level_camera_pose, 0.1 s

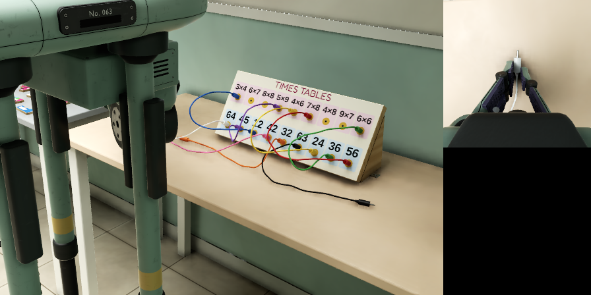R -246 615 1664, -14 98 13, 68 0 74, 13. Base. Camera 636, 1 40 92, 100 -3 0
R438654666486598513568500574013 B500500500

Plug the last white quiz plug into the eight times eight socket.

R439650666487598513569500573000
